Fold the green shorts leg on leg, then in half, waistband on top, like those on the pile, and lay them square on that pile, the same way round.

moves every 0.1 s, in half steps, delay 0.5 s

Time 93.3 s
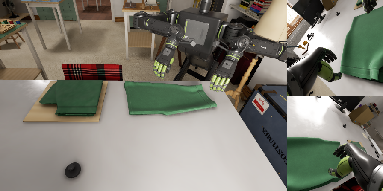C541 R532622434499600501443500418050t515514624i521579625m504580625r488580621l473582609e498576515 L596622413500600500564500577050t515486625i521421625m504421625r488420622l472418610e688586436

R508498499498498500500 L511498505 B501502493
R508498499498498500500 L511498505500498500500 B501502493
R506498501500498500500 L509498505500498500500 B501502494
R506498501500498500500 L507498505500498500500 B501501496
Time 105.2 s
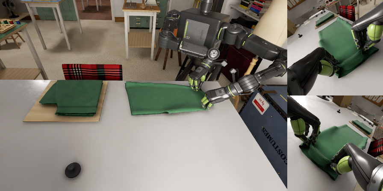C541 R584650438505597478411495455000t516532623i521546624m503545624r489544620l472549609e537596494 L592648408494597522600505503002t516462624i522447626m504442623r488438620l473449609e683593430

R494468501500500496500 L496468498
R496460502502500496500 L494458499500500496500
R496458504502500496500 L496456500500500496500
R494458505502500496500 L496458500500498496500
R494462503 L496464500500498496500
R496468502500500498500e496480500 L496468498500500496500
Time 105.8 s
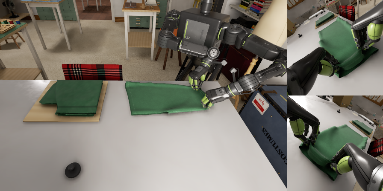C541 R584648438507597478411496455000t516533623i521546624m503545624r489544620l472549609e535594494 L592646407496597522600504503002t516462624i522447626m504442623r488439620l473449609e683593430

R498482502500500498500e498486500 L498480498
Re500494500
R500498504
hold
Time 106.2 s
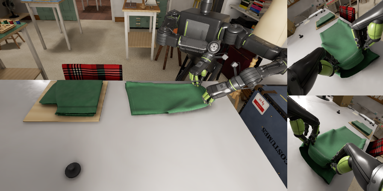C541 R583639438510597479411499455000t516533623i521546624m503545624r489544620l472549609e533590494 L591638407498597523600501503002t516462624i523447626m504442623r488439620l473449609e682591429

hold
hold
R498498502 L498498500
R494498503 L494498501 B498502500
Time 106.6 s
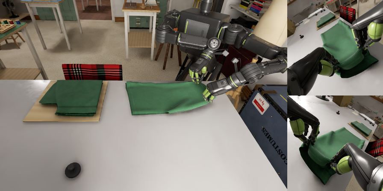C541 R583636437511597479411500455000t516533623i521546624m503545624r489544620l472549609e533588494 L591635407500597523600500503002t516462624i523447626m504442623r488439620l473449609e681591428

R488498501 L490498499 B496503500
R486498500 L486498498 B493505500
R480498500 L480498498 B492507500
R476498501 L476496499 B490508500
R474498499 L473498497 B489508500
R470498497 L471498495 B488509500
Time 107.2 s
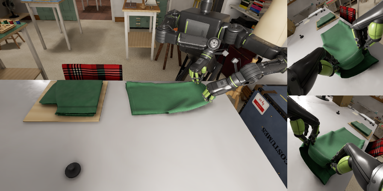C541 R582636437511597479411500455000t516533623i521546624m503545624r489544620l472549609e533588495 L590635407500597523600499503002t516462624i523447626m504442623r488439620l473449609e681591428

R470498499 L470496497 B488510500
R470498499 L472496497 B489509500
R472498497 L473498497 B489508500
R474498499 L476498499 B490508500
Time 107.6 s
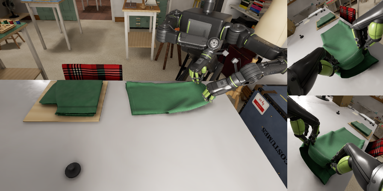C541 R583636437511597479411500455000t516533623i521546624m503545624r489544620l472549609e534587497 L591635407500597523600500503002t516462624i523447626m504442623r488439620l473449609e682592426

R478498500 L480498498 B492507500
R482498500 L484498500 B494505500
R486500500 L488498499 B495504500
L492496501
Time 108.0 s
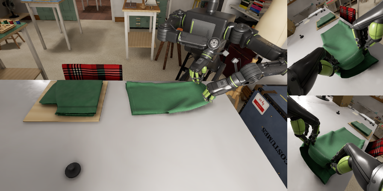C541 R583636437511597479411500455000t516533623i521546624m503545624r489544620l472549609e536587500 L591635407500597523600500503002t516462624i523447626m504442623r488439620l473449609e682593425

hold
hold
hold
hold
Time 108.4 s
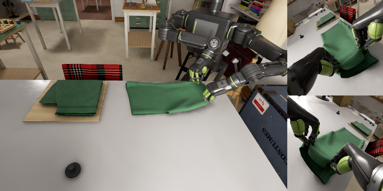C541 R583636437511597479411500455000t516533623i521546624m503545624r489544620l472549609e537587502 L591635407500597523600500503002t516462624i523447626m504442623r488439620l473449609e683594424

R502508504 L502508504
R504518504498500502500 L505518506500500502500
R504526504498500504500 L505528506498500504500
R507530505500500504500 L505530506498500504500
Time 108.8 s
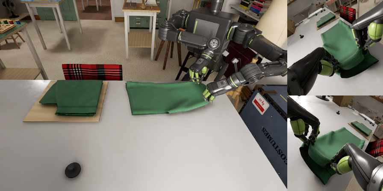C541 R583636437511597479411500455000t516533623i521546624m503545624r489544620l472549609e537587502 L591635407500597523600500503002t516462624i523447626m504442623r488439620l473449609e683594424

R507532505500500504500 L507532505498500504500
R504532504498500504500e512532497 L507530505498500504500
R502528504e510540499 L505528506498502504500
R502522504498500502500e510532499 L503522506
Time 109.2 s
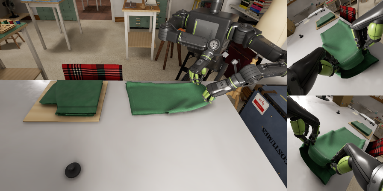C541 R583639437510597479411499455000t516533623i521546624m503545624r489544620l472549609e538588502 L591638407499597523600501503002t516462624i523447626m504443623r488439620l473449609e684595425

R502512504e506516499 L502512504500500502500
Re506504497
L500498504
hold
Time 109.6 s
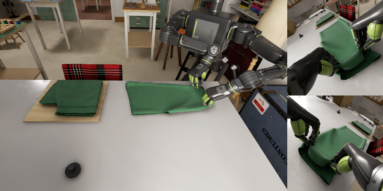C541 R584647438507597479411496455000t516533623i521546624m503545624r489543620l472549609e540594501 L592645408496598522600504503002t516462624i523447626m504443623r488439620l473449609e686597426

hold
Rt503530486i498484491m502494496r499501500l500502500 Lt503467483i496523489m501504498l499499500
R504498504t501515495i500499499m501506500r498514503l497511502 L502498504t501484493i498507497m500495501r499493501l497490502
R506498503t500493500i501521502m499522502r498529503l498524502 L504498504t499510500i499484501m500485502r499485502l498476501
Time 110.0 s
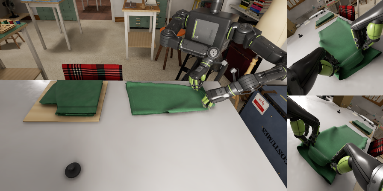C541 R585649438506597478411495455000t516533623i521546624m503545624r489543620l472549609e540596501 L593648408494597522600505503002t516462624i523447626m504443623r488439620l473449609e687598427

R506498503t499481502i500527502m499531502r498532502l501530500 L506498503t499524501i500474500m500483502l500474500
R504498504t499475502i499529500m500525500r501520499 L506498503t500529501i499477499m500483501r500488501l502483499
R506498503t499482501i499518499r501509499l502511498 L506498503t500520500i499484498r500493500l502491499
R506498503t500493500i500507499m500506499r501505499 L506498503t500507499i499495498m500495500l501495499
R506498503t500499500 L506498503i500499499
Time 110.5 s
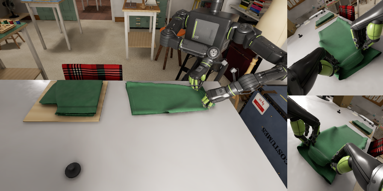C541 R585649438506597478411495454000t516535623i521549625m505549625r487551622l471555610e541596501 L593648408495597522600505503003t515461624i522445627m504440624r488436620l470444611e687598427

R505498506t500502500l500501500 L506496503t500499500
R505498506 L504496504
R506498503 L504498504
R506500503 L506500503
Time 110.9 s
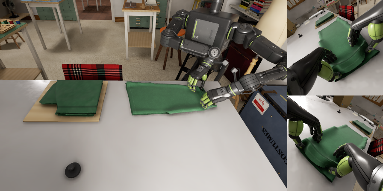C541 R587649438506597478411495454050t515513624i521579626m504577625r487577622l472581610e542596501 L594648408495597522600505503051t515487624i521421626m504421625r487421622l472421610e688598427

R506500503 L506500503
R506500503 L506500503
R506500503 L506500503
R507500505 L507500505
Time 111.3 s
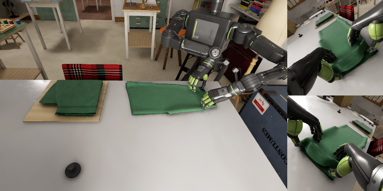C541 R588649439506597478411495454050t515514624i521579625m504579625r487580622l472582609e543596500 L596648409495597522600505503051t515486624i521421625m504421625r487420622l472418609e690597428

R507500505 L507500505
R506500503502502500500 L506500503
R504500502 L506498503m500501500
R502500502500500500500 Lr500502500
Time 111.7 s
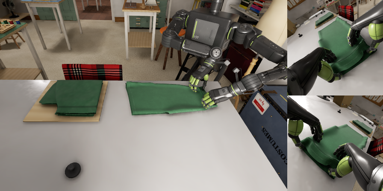C541 R589650439506597478411495455050t515514624i521579625m504579625r487580622l472582609e544597500 L597648409494597522600505503051t515486624i521421625m504420625r487420622l472418609e691597428

hold
hold
R500482504498500502500t500503500i500497500m500497500r500497500l500498500 L500484502498500502500t500496500i500503500m500504500r500505500l501503500
R502468504498500504500t500509500i500496500m500498500r500494500l500494500 L502472502498500504500t500493500m500502500r500507500l501505500
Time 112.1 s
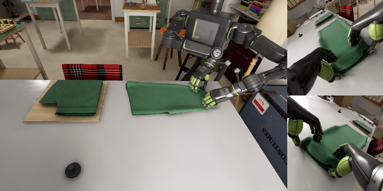C541 R590650439506598479411495455050t515514624i521579625m504580625r487580622l472582609e545597499 L598648409494597522600505503051t515486624i521421625m504420625r487419622l472418609e692597429

R509464505497500510500t501518497i500491499m500496499r500494500 L508466503497498508500t500497500m500503500r500503500l500502500
R517470506496500515500t502522495i500488498m500494499r500495500l500494500 L515470506497498512500t500491499i500504500m500502500r500505500l500505500
R527480509496500517500t500495500i500501500m500499500r500502500l500502500 L527480509498500514500t500501500i500501500m500501500r500499500l500499500
R531490511496500515500t499487502i500506501r500503500 L531490509496500515500
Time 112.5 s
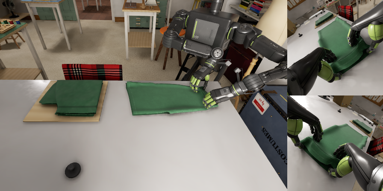C541 R590650439505598479411495455050t515514624i521579625m504580625r487580622l472582609e545596499 L598648409494597522600505503051t515486624i521421625m504420625r487419622l472418609e692597429

R521496508 L521496508497500510500r500497500
R507496505498500504500
R498498502 L498498502
hold
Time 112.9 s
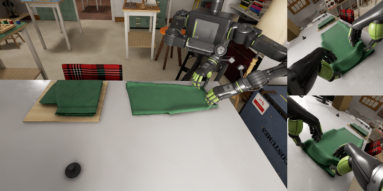C541 R593643440498597476412487455023t516533621i521568624m504574624r488573622l472575609e550592497 L601642410487597520599512503040t515479624i521425625m504424625r487426622l472423609e699594432

hold
R500506502500494500500e496514502 L500506502
R500516502502490500500e492524505 L498514502
R498520502502490502500e494524505 L496518502
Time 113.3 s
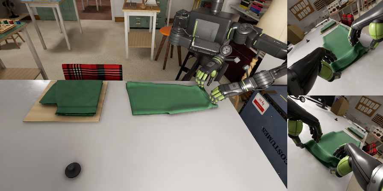C541 R596643441492596475413481455043t515518624i521576626m504576625r487577622l472579609e554592496 L604642411481597518598519503043t515482624i521424625m504424625r487423622l473421609e702593434

R500518502500490502500e494520505 L496518502500500502500
R500520502500490502500e496522504 L498518502
R500518502500490502500e496520504 L498516502
R500510502e500512502
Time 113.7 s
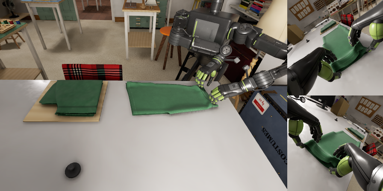C541 R596644441492596475414481453043t515518624i521576626m504576625r487577622l472579609e553594496 L604643410482597518598518503043t515482624i521424625m504424625r487423622l473421609e702593434

R498502502500498500500e502504500 L500504502
hold
hold
hold
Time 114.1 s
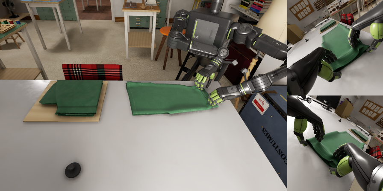C541 R596649441493597475418480446043t515518624i521576626m504576625r487577622l472579609e551599497 L604647410480596518598519503043t515482624i521424625m504424625r487423622l473421609e701594434

R500498502
R500500502 L500500502
R500502502 L500502502
hold
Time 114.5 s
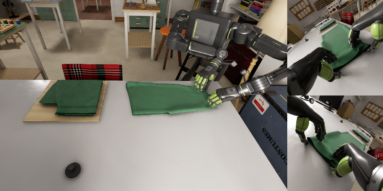C541 R596650441493597475419480445043t515518624i521576626m504576625r488577622l472579609e551599498 L604648410481596518598519503043t515482624i521424625m504424625r487423622l473421609e701595434

R500502502 L498502502
L498504502
Lt500501500
R498504500t500498501
Lt500502501
Rt501498501
hold
Rt501497500
hold
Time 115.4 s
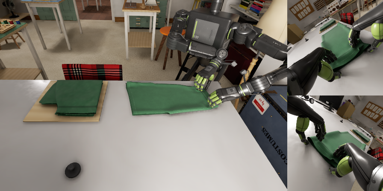C541 R597650441493597475419480445042t515519624i521576626m504576625r488577622l472579609e551599498 L604648410481596518598519503043t515482624i521424625m504424625r487423622l473421609e701595434

R498504500500500498500 Lt499502500
R498506500501500494500t501497501 L498506502501502494500
R496506500503500490500t501497501 L498506502503502490500m499500500
R496506500503500488500t501496501 L496506502503500490500t499503500
R498506502501500490500 L496504502503500490500
R500504502 L500504502t499503500
L500504502t500502500m500499501
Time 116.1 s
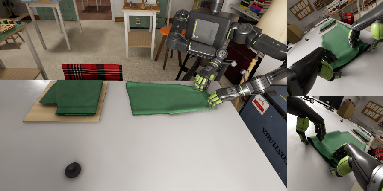C541 R597650441495597476419482445043t515518624i521576626m504576625r488577622l472579609e550600498 L604648410482597518598517502043t515481624i521424625m504424625r487423622l473421609e700595433

Rt501495500 L500506502t500499500
Rm500501501
Rt502495500 Lt501498500m500499501
hold
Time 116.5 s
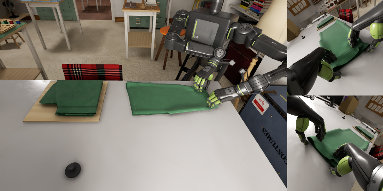C541 R596650441502597477418488445042t515519625i521576626m504576625r488577622l472579609e548600499 L603648410488597520599511503045t514484624i521424625m503424625r487423622l473421609e698596432

hold
Rt500503500i500495500m500495500r500495500l500496500 Lt500495500i500504500m500505500r500505500l500504500
Rt499505500 Lt500495500
Ri500494500m500495500r500495500 Lt500495500i500504500m500505500r500505500l500504500
Rt499505500i500494500m500494500r500495500l500496500 Lt500496500i500504500m500505500r500505500l500504500
Rt500505500i500494500r500495500l500496500 Lt500496500i500504500m500505500r500505500l500504500
Rt500505500i500494500m500494500r500495500l500496500 Lt500496500i500504500m500505500r500505500l500505500
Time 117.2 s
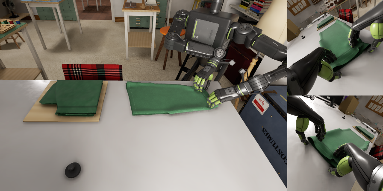C541 R596650441502597477418488445044t516517624i521576626m504575626r488576622l472578609e548600499 L603649410488597520599512503042t515482624i521425625m504425626r488424622l473422609e698596432

Rt500505500i500494500m500494500r500495500l501495500 Lt500496500i500504500m500505500r500505500l500505500
R502504504t500505500i500494500m500494500r500494500l501495500 Lt500496500i500504500m500505500r500505500l500505500
Rt500505500i500494500m500499500r500494500l500495500 Lt500495500i500504500m500505500r500505500l500505500
Rt500505500i500493500r500494500l500495500 Lt500495500i500504500m500505500r500505500l500505500
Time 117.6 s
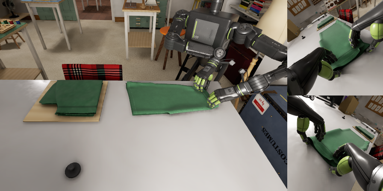C541 R596651441501597477418488445032t515522625i521568626m504571626r488570622l472573609e548600499 L603648410488597520599512502032t515476624i521430625m504429625r488429622l472428609e698596432

Rt500505500i500493500r500493499l500494500 Lt500495500i500504500m500505500r500505500l500505500
Rt500506500i500493500r500493499l500494500 L502506502t499495500i500504500m500505500r500505500l500506500
R502504502502500498500t500506500i500492499r500498499l500494500 Lt499495500i500504500m500501500r500505500l500506500
Rt500506499i500491498m500501500l500494500 L504506502t500495500i500504500m500499500r500506500l500506500
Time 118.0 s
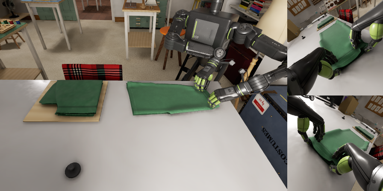C541 R596650441501597476418487445022t515528625i521561626m504567626r487565622l473567610e548600499 L603648410488597520599512502022t515472625i521435625m504434625r488433622l472434609e698596432

R502506504t499506499i500492498l500494500 Lt500495500i500505500r500506500l500506500
Rt499506499l500494500 Lt500495500i500505500r500501499l500506500
Ri499498499l500494500 Lt500495500i500505500l500506500
R500504502t500503499i499497499r500499500 L502506504t500494500i500505500l501505500
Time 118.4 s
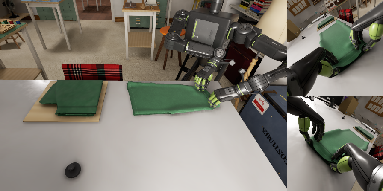C541 R596650441501597477418488445013t516533625i521555627m504567625r487562622l472560610e548600499 L603648410488597520599512502013t515466625i521440625m504437626r488437622l472441609e698596432

Rt501514495i498491496m500497499r500498499l501502499 Lt500493500i500506500r500501500
Rt503527489i498484493m500493498r500496499 Lt500493499i500507499r500501500
Rt505538481i497478489m500490497r501495498 Lt500495499i500507498r500501500
L502506502t501482494i499512496m500506499r500502499l500497500
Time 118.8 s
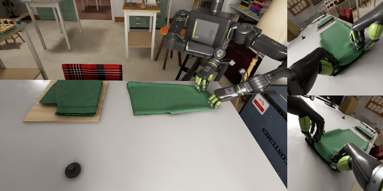C541 R596651441501597477418488445009t515535625i522551626m504568625r487563622l472553610e548600499 L603648410488597520599512502006t515461625i521444626m504436625r488438622l472448610e698596432

Lt503469487i498519492m500510497r500504499
Rl500499500 Lt505457478i496525488m500513495r500505498
Ri496476488 Li498526488l499500500
Rt504535481m500496499 L500506502500500500500l500501500
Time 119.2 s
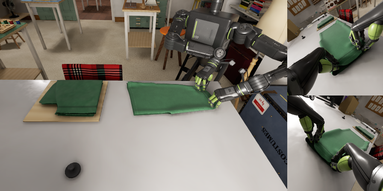C541 R596651441501597477418488445005t515536625i521550625m504563624r487562621l473554609e548600499 L603648410488597520599512502005t515460626i522446627m504435625r487437622l473451610e698595432

R500506504500500502500 Lm501508497
L500506502500500502500
R500504502500500502500l500499500
R500504502500500504500 L500506502500500502500
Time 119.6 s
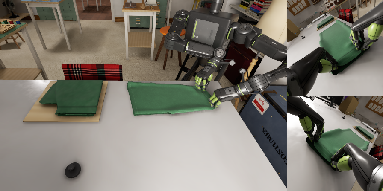C541 R596651441501597477418488445003t516539624i522552626m504561623r488560620l473554609e548600499 L603648410488597520599512502000t511454624i521446627m504440624r487440621l472448610e698595432

R500506504500500504500 L500506502500500504500m500509497
R500504504500500504500t504535481 L502504502500500504500
R500504502499500506500m501495498 L500504502498500504500
R500506502499500506500 L500506502498500504500
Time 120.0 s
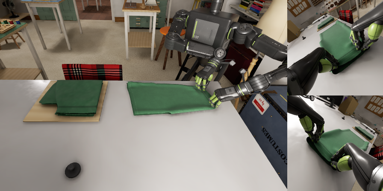C541 R596651441500597476418486445002t516539624i522552626m504561623r488560620l473553609e548600499 L603648410486597520599514502000t511453624i522447626m504440624r487441620l473449610e699595433

R500506502499500506500 L500506502499500506500
R500504502499500508500m500496499 L500504502499500508500
R500504502499500508500 L500504502499500508500
R498504502499500506500 L500506502499500506500
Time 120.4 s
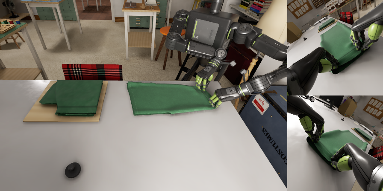C541 R596651441496597475419483445002t516539624i522552626m504560623r488559620l473553609e550600498 L604648410483597519599517502000t511453624i522447626m504440624r487442620l473449610e700595433

R498504502500500504500
hold
hold
R498506502
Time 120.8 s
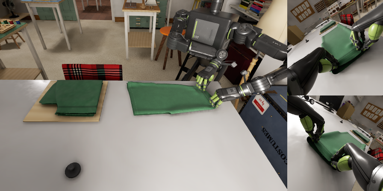C541 R597651441491596474420477445002t516539624i522552626m504560623r488559620l473552609e552599497 L604648410477596518597523502000t511453624i522447626m504440625r487442620l473449610e702595434

hold
hold
hold
hold
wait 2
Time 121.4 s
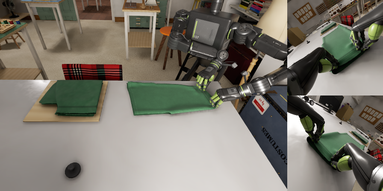C541 R597651441489596474420475445002t516539624i522552626m504560623r488559620l473552609e553599497 L604648410476595517597524502000t511453624i522447626m504440625r487442620l473449610e702595435

hold
R496496502 L498496500
R496486502e496504502 L496486500500498498500
R494474501502500498500e494502503 L494474501500498496500
R494466503 L494466501500500496500
R494462503500500498500 L494462501502500496500
R496460502500502496500 L496462500
R496460500 L496462500500500496500
R496464502500500498500 L496464500500500496500
R496468502 L496468500
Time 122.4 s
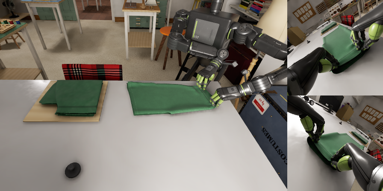C541 R596647441490596475420477445001t515540624i522552626m504559623r488559620l473552609e551598497 L603645410477596517597523502000t511452624i522447626m504440625r487442620l473449610e702594434

R498474502502500498500 L498476500500500498500
Re502486498 L498484502
R498494502500500500500
hold
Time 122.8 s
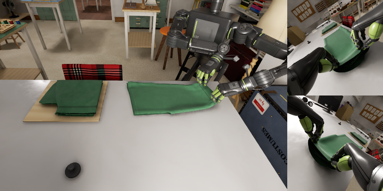C541 R595639440491596475419478445001t515540624i522552626m504560623r488558620l473552609e550594497 L602637410480596518598520503000t511452624i522447626m504440625r488442620l473449610e701593434

L500498502
hold
hold
R498490502500500498500 L498490502502500498500
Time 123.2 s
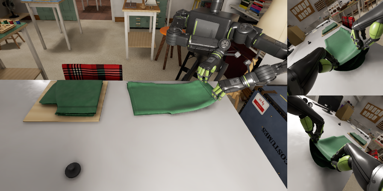C541 R595635440493597475419480445001t515540624i522552626m504560623r488558620l473552609e549591497 L602633410481597518598519503000t511452624i522447626m504440625r488442620l473449610e701592433

R494478503500500496500e494478501 L494478501502500496500
R488466501501500494500e486456502 L486466500501500494500
R482456500503500492500e481448506 L482456498501500490500e487506491
R480454498503500490500e477448511 L477452496501500488500e466496480
R475452497501500490500e475448515 L475454495503500488500e459488478
R473456497503500488500e474450517 L471456495503500490500e455492477
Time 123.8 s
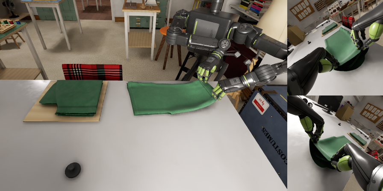C541 R594634440493597475419480445001t515540624i522552626m504560623r488558620l473552609e548589497 L602633410482597519598518503000t511452624i522447626m504440625r488442620l473449610e700592433

R471456495503500488500e476450519 L472456497503500490500
R469458495503500490500e472452523 L469458495501500488500
R467460496503498490500e476454523 L467460494501500488500
R465462494503500490500e475460525 L463464494503500490500
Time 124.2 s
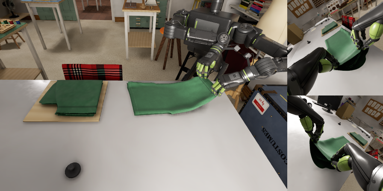C541 R591626440500597477418486445001t515540624i522552626m504560623r488558620l473552609e543578500 L598624409489597520599511503000t511452624i522447626m504440625r488442620l473449610e692592428

R461464494503500490500t505534482e474474523 L461466494503500490500
R461468494503500490500 L461468492501500490500
R459472495501500490500 L461470492501500490500
R467478496501500492500 L467478496501500492500
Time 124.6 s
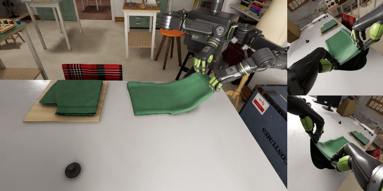C541 R585617438508597479417495444001t515540624i522552626m504560623r488558620l473552609e537568505 L592615407497597522600502503000t511452624i522447626m504440625r488442620l473449610e681590423

R480486498 L478486498500500496500
R492492499 L492492499
R498496502500500500500
hold
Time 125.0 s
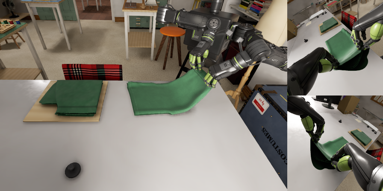C541 R577610436516597481417502444001t515540624i522553626m504560623r488558620l473552609e531564509 L584609405505597525600494503000t511452624i522447626m504440625r488442620l473449610e668586420

hold
hold
hold
hold
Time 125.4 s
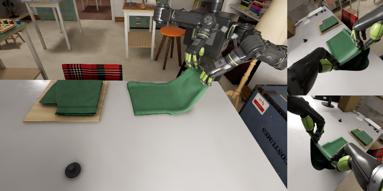C541 R573608435518596481417505444001t515540624i522553626m504560623r488558620l473552609e529564511 L580607404507596525600492503000t511452624i522447626m504440625r488442620l473449610e664585420

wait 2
B502498500
B509493500
L496496502500500498500 B520486500
B530479499
B539473499
